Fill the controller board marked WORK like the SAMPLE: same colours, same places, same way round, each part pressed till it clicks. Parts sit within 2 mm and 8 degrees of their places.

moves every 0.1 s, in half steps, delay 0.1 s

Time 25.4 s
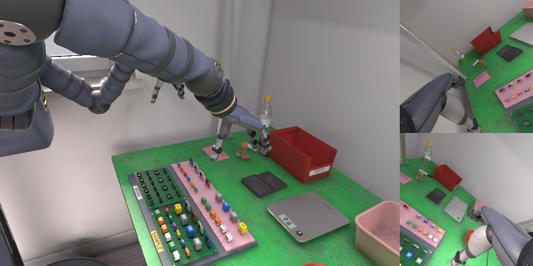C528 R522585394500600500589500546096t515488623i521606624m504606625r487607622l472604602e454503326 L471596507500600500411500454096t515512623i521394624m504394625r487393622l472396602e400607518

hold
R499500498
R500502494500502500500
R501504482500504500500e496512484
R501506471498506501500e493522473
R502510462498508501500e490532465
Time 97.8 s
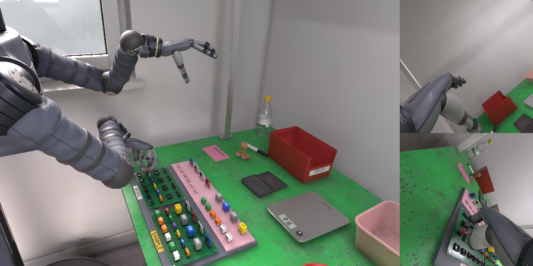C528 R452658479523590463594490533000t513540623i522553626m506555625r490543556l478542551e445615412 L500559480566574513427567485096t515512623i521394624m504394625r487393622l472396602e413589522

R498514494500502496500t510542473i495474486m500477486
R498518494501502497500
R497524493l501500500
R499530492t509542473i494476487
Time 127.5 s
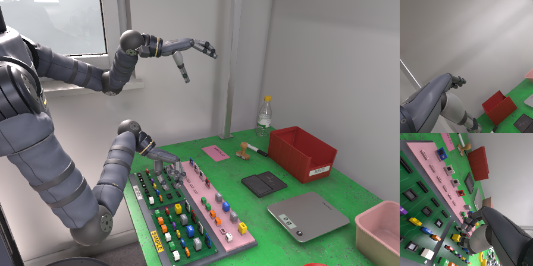C528 R483646437521584450593499538017t514531624i524563625m506563625r490541562l478539556e438627376 L500558480566574513427567485096t515512623i521394624m504394625r487393622l472396602e413588522

R599506504500494500500r500500502
R588522503500494500500r500500502l500500502
R570538501l500500502
R541550500
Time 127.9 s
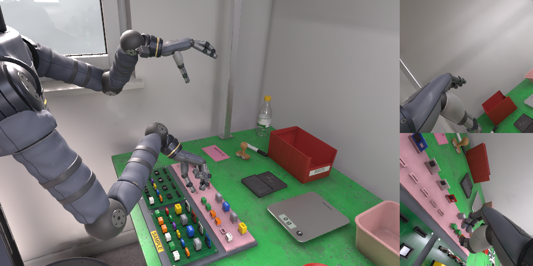C528 R503649438522584450591500541017t515531624i524563625m506563625r490541565l478540558e447624377 L500559480566574513427567485096t515512623i521394624m504394625r487393622l472396602e413588522

R515550500502498499500
R500540500
R498524501
R498514501
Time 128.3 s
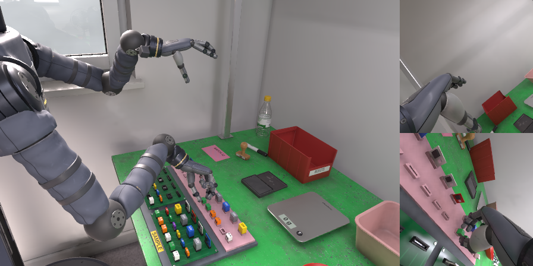C528 R506658438523584451591500542017t515531624i524563625m506563625r490541566l479539559e447624376 L500559480566574513427567485096t515512623i521394624m504394625r487393622l472396602e413588522

R498508501
hold
hold
R500500500
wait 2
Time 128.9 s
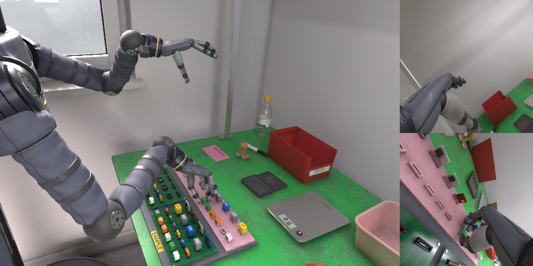C528 R506659439523584451591500542017t515531624i524563625m506563625r490541566l479539559e446624376 L500559480566574513427567485096t515512623i521394624m504394625r487393622l472396602e413588522

Rt500504500i500495500m501495500
hold
R499498498t500504500i500494500m500494500
Rt500501500i500499500m500499500
Rt501506498i499497498m499497498r500500499
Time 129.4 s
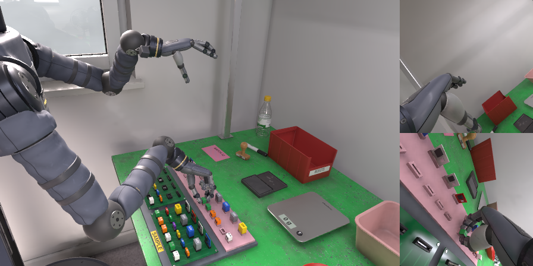C528 R506659438523584451591500542011t515533625i524559626m507559626r490541566l479540559e446624376 L500559480566574513427567485096t515512623i521394624m504394625r487393622l472396602e413588522

Rt501512496i499494497m499495497r500500497l500500498
Rt501515495i499492497m499493496l501500497
Rm500494497r500500497
Rr500500497l501501498
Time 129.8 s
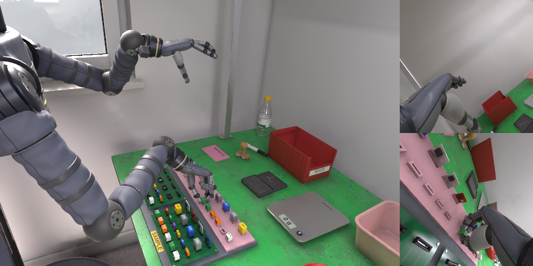C528 R506659438523584451591500542009t515535624i524558625m506558625r490541563l479540557e446624376 L500559480566574513427567485096t515512623i521394624m504394625r487393622l472396602e413588522

Rr500500497l500500498
R500496500t501513496r500500497l500500498e508498499
R500488500e510496498
R500476500r500501497l500501498
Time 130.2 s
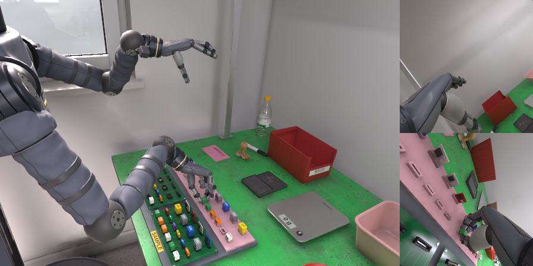C528 R506659438523584451591500542009t515535624i524558625m506558625r490540560l479540554e447624376 L500559480566574513427567485096t515512623i521394624m504394625r487393622l472396602e413589522

R497462499
R481460501
R450472505r499501498l500501498
R421488509
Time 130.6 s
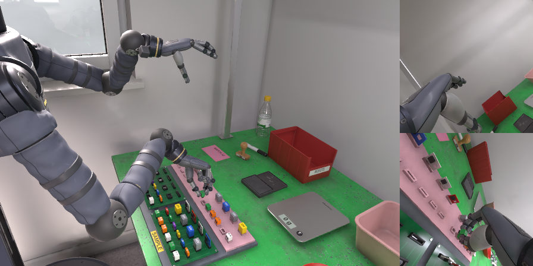C528 R503651439523584451591500542009t515535624i524558625m506558625r490541557l479541553e448623376 L500559480566574513427567485096t515512623i521394624m504394625r487393622l472396602e413588522

R403496512
R395500513
R392500512e458516509
R396500510
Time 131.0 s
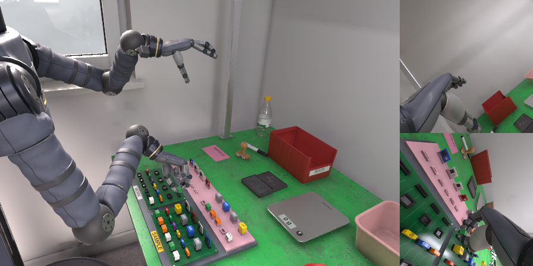C528 R483650441523584451591499542008t515535624i524558625m506558625r490542556l478542551e439627376 L500559480566574513427567485096t515512623i521394624m504394625r487393622l472396602e413589522

R402502510503500503500
R417508508509500505500
R437514504516502508500
R461518501522502511500
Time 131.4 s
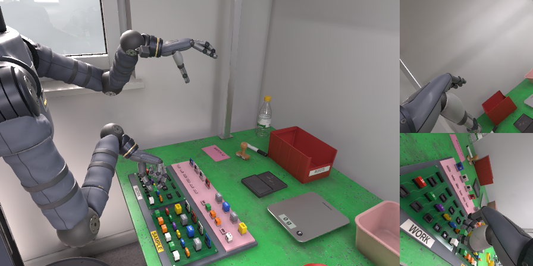C528 R463651443522587455591499542008t515535624i524558625m506558625r490542556l478542551e430630377 L500559480566574513427567485096t515512623i521394624m504394625r487393622l472396602e413588522

R486518497522500511500
R498516496516500508500
R501510497
R500504500
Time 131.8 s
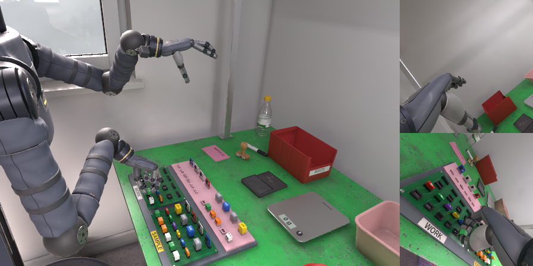C528 R460655443515593468591500542008t515535624i524558625m506558625r490542556l478542551e425631371 L500559480566574513427567485096t515512623i521394624m504394625r487393622l472396602e413588522

hold
hold
hold
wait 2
R501506502502502504500t502516494i498491497m500493497r500501500
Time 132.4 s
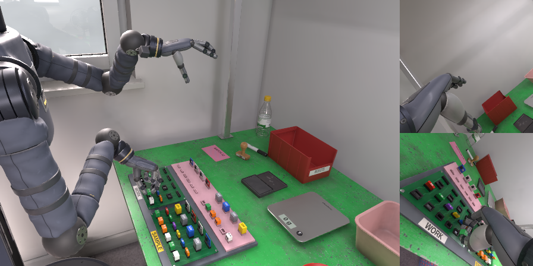C528 R460656443515593468591500542008t515535624i524558625m506558625r490542556l478542551e424631371 L500559480566574513427567485096t515512623i521394624m504394625r487393622l472396602e413588522

R503510501502506506500t503523490i497488495m499489495
R502512499502506504500t503524490
R500510500498506501500t503524490i497487495m499488495
R495508504487506495500
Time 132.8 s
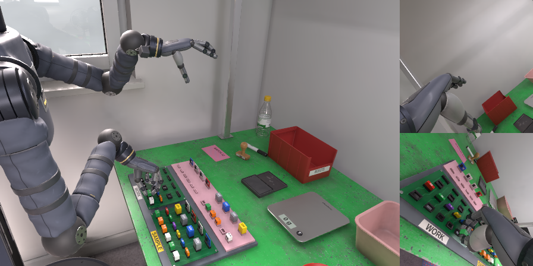C528 R460657443512594468592502539008t515536624i523558625m506558625r490543556l478542551e424632371 L500559480566574513427567485096t515512623i521394624m504394625r487393622l472396602e413588522

R495512509474506489500e509500544
R495514509471504488500
R496514506475504491500
R496512502485502495500
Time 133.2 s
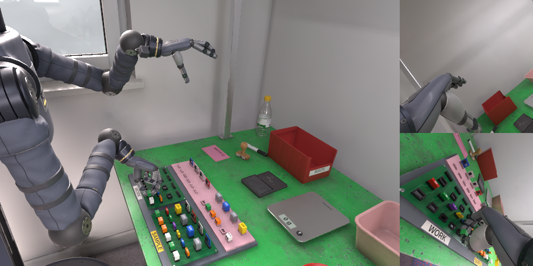C528 R459658444516588455594501535007t513536623i523558625m507558625r490543556l478542551e425631379 L500559480566574513427567485096t515512623i521394624m504394625r487393622l472396602e413589522

hold
R497510497498500501500
hold
hold
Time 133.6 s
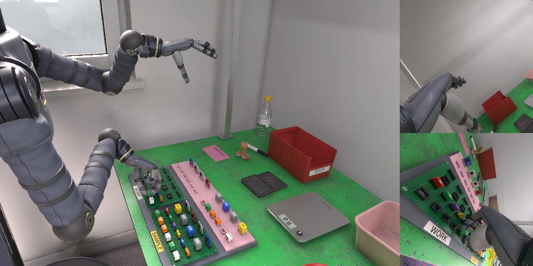C528 R459658445518584449594500534007t513536623i523558625m507559626r490543556l478542551e425631382 L500559480566574513427567485096t515512623i521394624m504394625r487393622l472396602e413589522

hold
hold
hold
Rt507523491m499487494
hold
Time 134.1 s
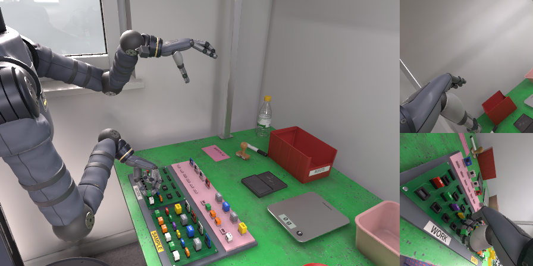C528 R459659445518584449594500534007t513536623i523558625m507559626r490543556l478542551e425631382 L500559480566574513427567485096t515512623i521394624m504394625r487393622l472396602e413589522

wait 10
Rm499486493
hold
hold
hold
hold
hold
Rt508523490
hold
Rt509531486i498484494m498483491
R497510497501500497500t510542475i497477489m498476486
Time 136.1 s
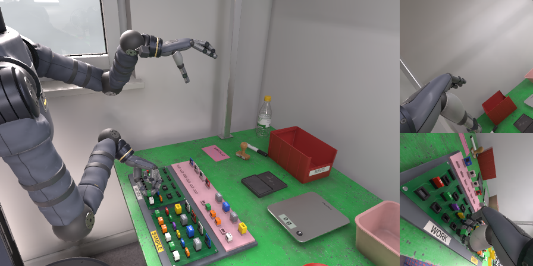C528 R459659445518584449594500534007t514536623i523558625m507559625r490543556l478542551e425631382 L500558480566574513427567485096t515512623i521394624m504394625r487393622l472396602e413589522

R494512496t511543474
R496518495501500497500t511544473i497477488
R495524493i497476488m500476485
R493528494t509543473m499477486
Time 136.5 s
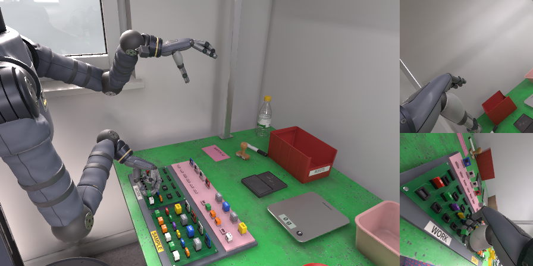C528 R459659445520584450594497534006t513537623i521557625m505558625r490543556l478542551e424631381 L500558480566574513427567485096t515512623i521394624m504394625r487393622l472396602e413588522

R493528494
R493528494
hold
hold
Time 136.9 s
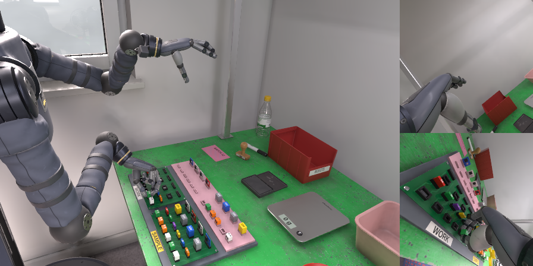C528 R459660445522584451594495533006t513537623i524557625m506558625r490543556l478542551e424631381 L500558479566574513427567485096t515512623i521394624m504394625r487393622l472396602e413589522

hold
hold
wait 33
R497514497t505526489i497487495m499487494
R500502500t500503500i500499500m500498500
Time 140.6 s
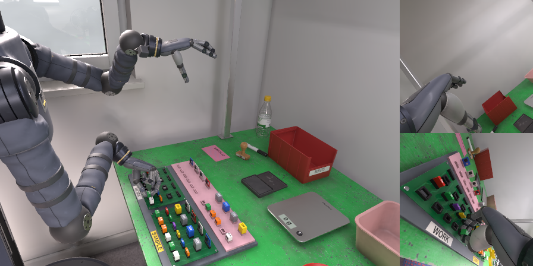C528 R459660445522584451594495533006t513537623i524557625m506558625r490543556l478542551e424632381 L500558479566574513427567485096t515512623i521394624m504394625r487393622l472396602e413589522

R502498499t500499500i500501500m500501500
R500494500t500498500i500502500m500502500
R499482498t500498499i500503500m500504500
R502464499i500503499m500503499
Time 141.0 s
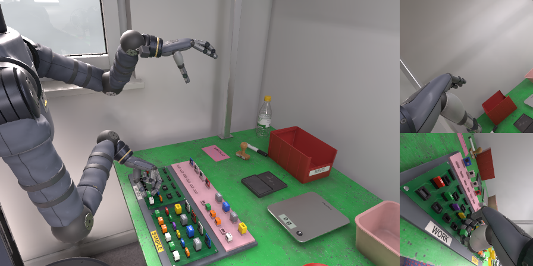C528 R459659445520584450594498534011t513533624i524559625m506560625r490543556l478542551e424632381 L500559480566574513427567485096t515512623i521394624m504394625r487393622l472396602e414589522

R512448493m500501499
R525442483t500498500i500501500r500498502l500499501e514496498
R549460467498498501500t501499501i500501501m500500501r500497504l500499503e519496479
R567482453r500499506l500499503
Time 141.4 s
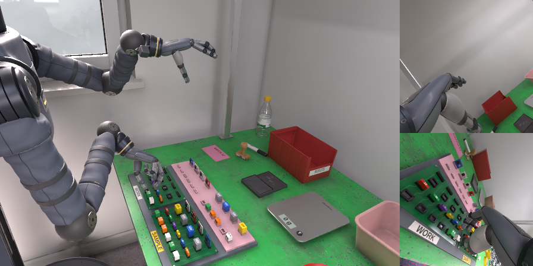C528 R462649443520584450594498534016t513532623i524562625m506562624r490542556l478541551e427631382 L500558480566574513427567485096t515512623i521394624m504394625r487393622l472396602e414588522

R580494443500496500500t502500501r500500504l501499505
R586498441r500500503e508496447
R588500440500496500500r500500502l500500503e487502458
R585502439r500500502l500500502e496498458
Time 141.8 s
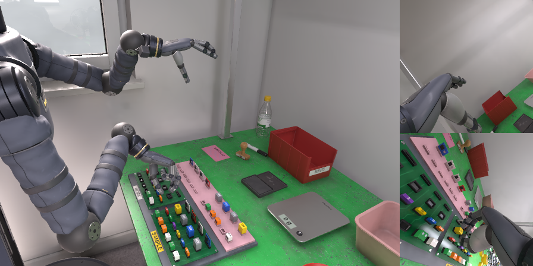C528 R478646432520584450593499536017t515531624i524562626m506563625r490541562l479540557e431630372 L500558480566574513427567485096t515512623i521394624m504394625r487393622l472396602e413588522

R587500438500496500500r500500502
R589500437500496500500r500500502
R589502437500496500500r500500502l500500501
R588502440499496498500
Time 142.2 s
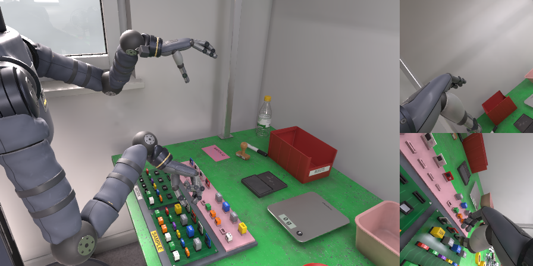C528 R497646419521584450592500538017t515531624i524562626m506563625r490540565l478540558e434628362 L500558480566574513427567485096t515512623i521394624m504394625r487393622l472396602e413588522

R586500441499496498500l501499501
R584502442500496500500
R572516449
R556532462500498500500
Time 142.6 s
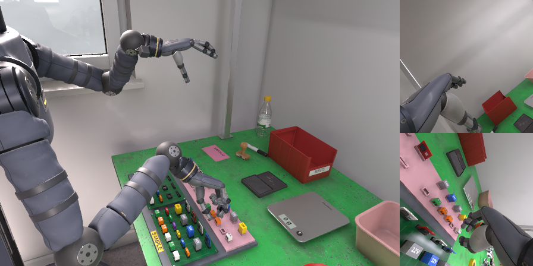C528 R516647406522584451591500541017t515531624i524562626m506563625r490540566l479539560e441623354 L500558480566574513427567485096t515512623i521394624m504394625r487393622l472396602e413588522

R532546478
R513548490
R501540497
R498526501
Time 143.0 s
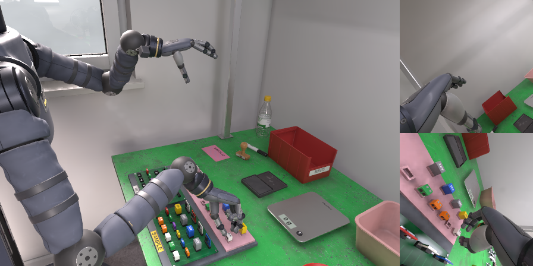C528 R524655400522584451591500542017t515531624i524562626m506563625r490540566l479539560e441622351 L500559480566574513427567485096t515512623i521394624m504394625r487393622l472396602e413588522

R498514501
R500506500
R500502500
hold
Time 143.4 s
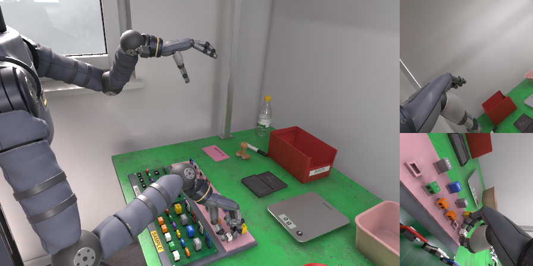C528 R524659400523584451591500542017t515531624i524562626m506563625r490540566l479539560e440623351 L500559480566574513427567485096t515512623i521394624m504394625r487393622l472396602e413588522

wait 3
Rt500505500i500494500m500495500e505496496
hold
Rt500505500i500494500m500495500
R500502500t500502499i499497499m500499499
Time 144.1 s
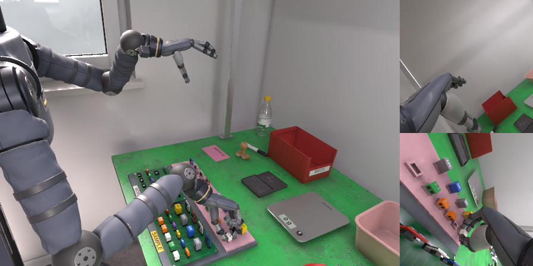C528 R524659400523584451591500542011t515534625i524559626m506560626r490540566l479539560e441622351 L500559480566574513427567485096t515512623i521394624m504394625r487393622l472396602e413588522

Rt500507498i499495498m500497498r500500499l500500499
Rt501513496i498493497m500494497r500500497l500500497
Rt502515495i498492497m500493497l501500497
Rr500500497
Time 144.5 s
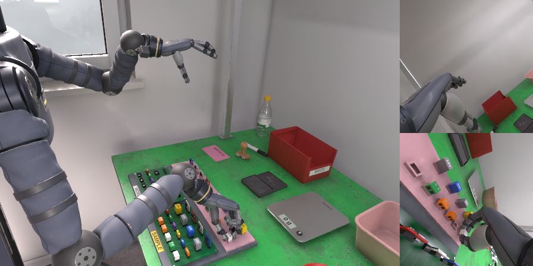C528 R524659400523584451591500542009t515534625i524558626m506559625r490540565l479539559e441622351 L500559480566574513427567485096t515512623i521394624m504394625r487393622l472396602e413588522

Rt502515495i499492497r500500497l501501497
hold
R500496500r500500497l500500498
R500488500r500500497l500500498
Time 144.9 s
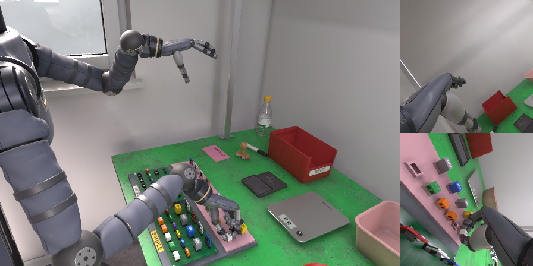C528 R524659400523584451591500542008t515535624i524558626m506559625r490540561l479540555e441622351 L500559480566574513427567485096t515512623i521394624m504394625r487393622l472396602e413588522

R498472501
R496456502
R484456513r500501498l500501498
R457466533
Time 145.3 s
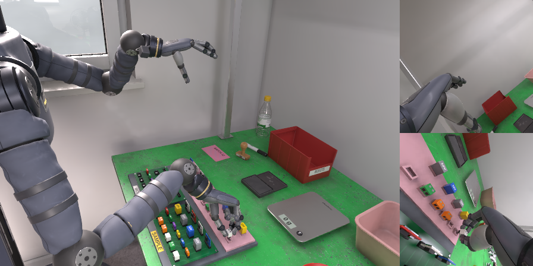C528 R524654400523584451591500542008t515535624i524558625m506559625r490540559l479540553e442621350 L500559480566574513427567485096t515512623i521394624m504394625r487393622l472396602e413588522

R432480550
R419492561r499501499l500501499
R413498566
R411500567
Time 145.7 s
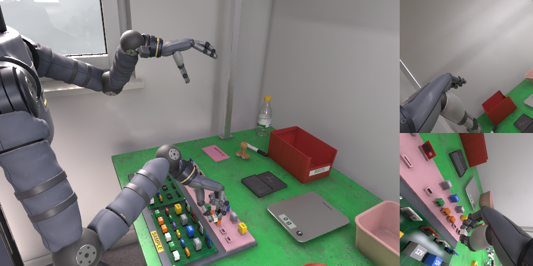C528 R511649410523584451591500542008t515535624i524558625m506559625r490541557l479541551e438625355 L500559480566574513427567485096t515512623i521394624m504394625r487393622l472396602e413588522

R411500567r500502499e471520545
R411500567e472518548
R411500567e468516552
R411500567e465514556
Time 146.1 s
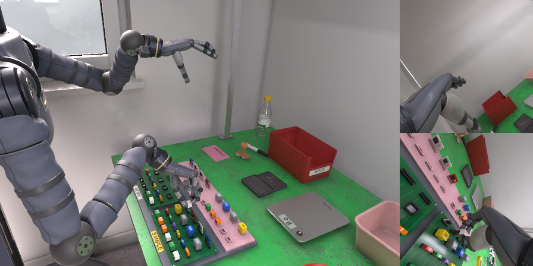C528 R492649424523584451591499542008t515535624i524558625m506559625r490543556l478542551e431629365 L500559480566574513427567485096t515512623i521394624m504394625r487393622l472396602e413589522

R412500569
R411502567
R415504566501500502500
R417504562503500503500
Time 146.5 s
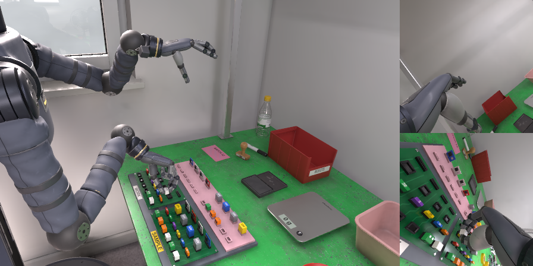C528 R473649439523584451591499542008t515535624i524558625m506559625r490543556l478542551e423632377 L500559480566574513427567485096t515512623i521394624m504394625r487393622l472396602e413588522

R431510552509500505500
R448520537518500508500
R469526519522500511500
R489524505522500511500e489502474
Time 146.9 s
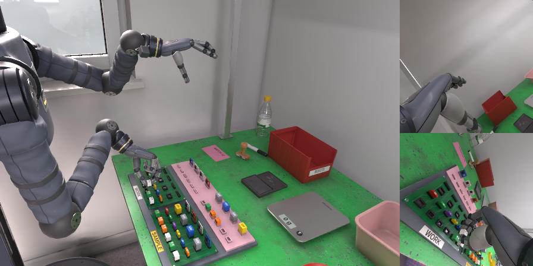C528 R458651450520588457591500542008t515535624i524558625m506559625r490543556l478542551e414633385 L500559480566574513427567485096t515512623i521394624m504394625r487393622l472396602e413588522

R499516498516500508500
R502510499509500505500
hold
R500502500
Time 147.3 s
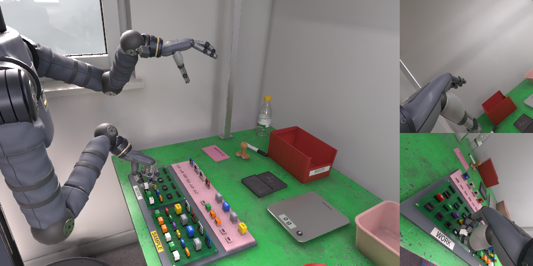C528 R456655451515593467591500542008t515535624i524558625m506559625r490543556l478542551e412633381 L500559479566574513427567485096t515512623i521394624m504394625r487393622l472396602e413588522

hold
hold
hold
hold
R500504500502504499500t503518494i498491497m499492497
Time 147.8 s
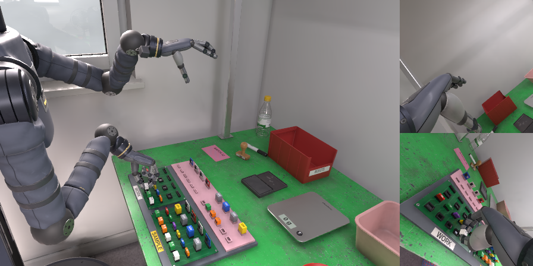C528 R456656451515593467591500542008t515535624i524558625m506559625r490543556l478542551e412633381 L500559480566574513427567485096t515512623i521394624m504394625r487393622l472396602e413588522

R501508497504508500500t504524490i497487495m499488494
R499510498t504525489
R500510500499504498500t504525489i498486495
R497510503484506493500i498486495
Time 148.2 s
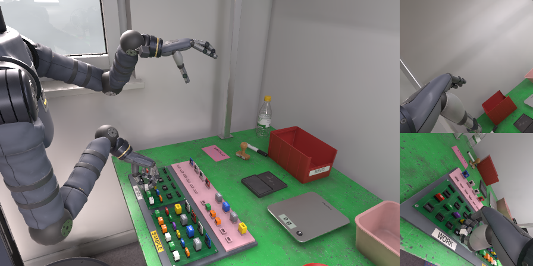C528 R456657451513594469592500539007t516536624i523558626m506558625r490543556l478542551e411633380 L500559480566574513427567485096t515512623i521394624m504394625r487393622l472396602e413588522

R495512509471506488500e520496539
R495514509469506489500e538494539
R495514504476506490500e537494528
R496514500486504497500e521496515
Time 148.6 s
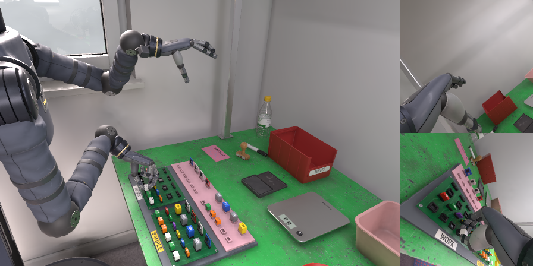C528 R456658452519587454594498535007t515536624i524558626m506558625r490543556l478542551e415632387 L500558480566574513427567485096t515512623i521394624m504394625r487393622l472396602e413588522

R497512499494500500500
R498510496
hold
Rt506529487i496484493m499485493
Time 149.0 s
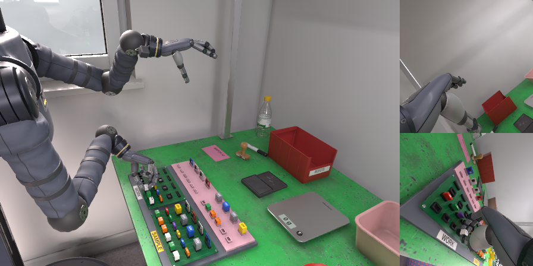C528 R456658452520584449594498534007t514536624i524558626m506559625r490543556l478542551e418631389 L500559480566574513427567485096t515512623i521394624m504394625r487393622l472396602e413589522

R498510494500500500500t508542475i495477489m499478488l500500501
R496512495t509544473i495476488m499477487
R496516495500500500500i496475488
R495522493
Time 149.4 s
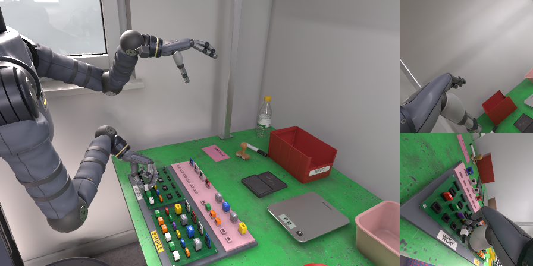C528 R455658452521584450594497534006t513537623i523557625m506559625r490543556l478542551e418631389 L500559480566574513427567485096t515512623i521394624m504394625r487393622l472396602e413589522

R495528493
R495530493t508544473
hold
R494528492
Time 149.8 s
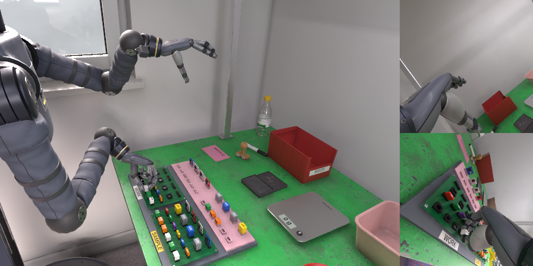C528 R455660452522584451594495534006t513537623i523557625m506559625r490543556l478542551e418631388 L500558479566574513427567485096t515512623i521394624m504394625r487393622l472396602e413588522

hold
hold
R498514496t507535482i497481492m499482491
R500502500t502513496i499493498m500493498e514498503
